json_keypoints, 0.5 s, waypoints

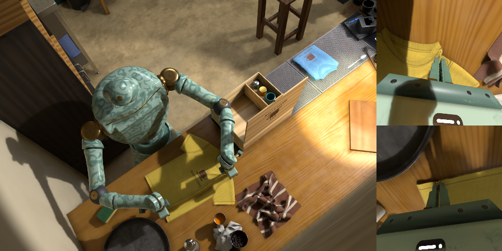R 580 -185 25, 0 1 -100, -99 12 0, 5. L 628 202 24, 0 0 -100, 99 -13 0, 3. Base. Camera 1051 -73 1650, -43 15 -89, 58 80 -15
{"right": {"points": [579.5, -185.7, 145.2, 592.6, -186.3, 25.3, 567.5, -183.2, 25.2]}, "left": {"points": [627.9, 202.4, 143.9, 639.9, 200.9, 23.9, 616.6, 203.9, 23.9]}, "base": [0.0, 0.0, 0.000]}

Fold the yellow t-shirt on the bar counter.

{"right": {"points": [584.4, -192.8, 215.8, 598.7, -192.2, 96.2, 578.5, -190.3, 95.6]}, "left": {"points": [620.3, 199.1, 214.1, 635.6, 198.3, 94.7, 615.4, 200.4, 93.8]}, "base": [0.0, -0.1, 0.000]}
